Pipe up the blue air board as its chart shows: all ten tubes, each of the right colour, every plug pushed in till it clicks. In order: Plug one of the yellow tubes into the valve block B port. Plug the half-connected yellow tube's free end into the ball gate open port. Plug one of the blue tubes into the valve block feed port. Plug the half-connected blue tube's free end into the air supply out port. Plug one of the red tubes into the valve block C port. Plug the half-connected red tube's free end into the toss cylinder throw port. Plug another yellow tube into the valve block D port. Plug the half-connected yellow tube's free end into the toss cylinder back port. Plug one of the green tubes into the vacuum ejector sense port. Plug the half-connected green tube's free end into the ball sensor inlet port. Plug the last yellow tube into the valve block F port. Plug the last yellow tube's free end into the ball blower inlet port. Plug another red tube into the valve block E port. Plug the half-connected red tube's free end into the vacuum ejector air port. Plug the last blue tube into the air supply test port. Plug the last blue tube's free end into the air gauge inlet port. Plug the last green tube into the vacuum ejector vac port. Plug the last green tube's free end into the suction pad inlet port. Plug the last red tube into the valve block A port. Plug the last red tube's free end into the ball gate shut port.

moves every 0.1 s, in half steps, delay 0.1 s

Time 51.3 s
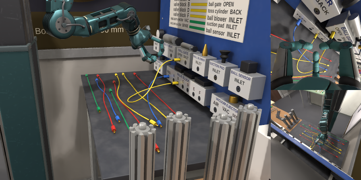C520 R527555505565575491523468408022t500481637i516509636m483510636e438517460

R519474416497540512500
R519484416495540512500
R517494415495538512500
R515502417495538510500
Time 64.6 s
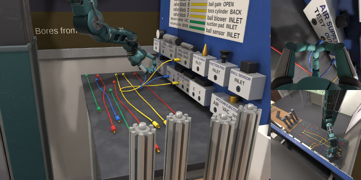C520 R526583557572567519554462425000t500491637i506503635m492505637e459517481

hold
hold
R517496506
R523494508
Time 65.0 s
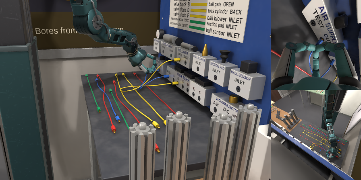C520 R526583557573565519554462425000t500491637i506503635m492505637e459517481

R527494511
R531494511502500496500
R527496509
hold
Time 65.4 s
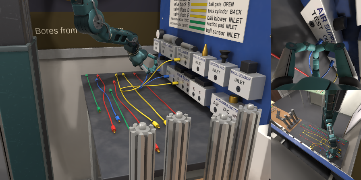C520 R528583558573566519554462425000t500491637i506503635m492505637e460517482

R525494509
hold
hold
R514496503500500498500t500517485i482490482m521488478
R504500500500500500500t500507492i492496491m511494488
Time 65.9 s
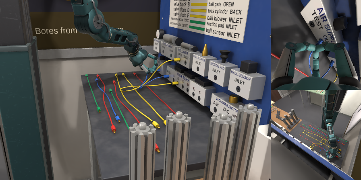C520 R528583558573566519554462425000t500491637i506503635m492505637e460517482

R500500500t500494499i506503500m497502497
R500498498t500490500i511506501m492505499
R494490497t500489501i510506503m491505500
R484484496
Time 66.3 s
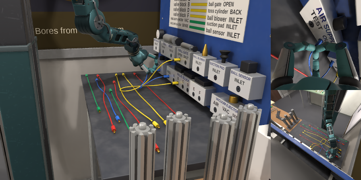C520 R528583557573566519554462425012t500485636i512507635m488507635e460517481

R474478495t500498500m497502501
R467474491500502500500
R465464472500510502500
R467456452500520504500
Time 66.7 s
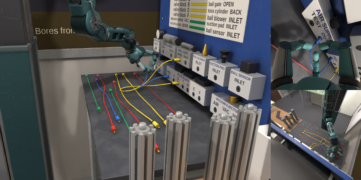C520 R522578556573566518553462424022t500480637i516509636m483510636e455518476

R481448432499526506500m501500500
R497446417499530506500
R510446408501532508500
R518450405501532508500
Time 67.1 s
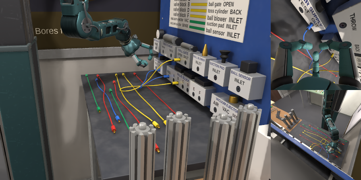C520 R519567540572569504540464415021t500481637i516509636m483510636e449518466

R522454404501532506500
R522456404499532506500
R520458402499532506500
R521462400501532506500
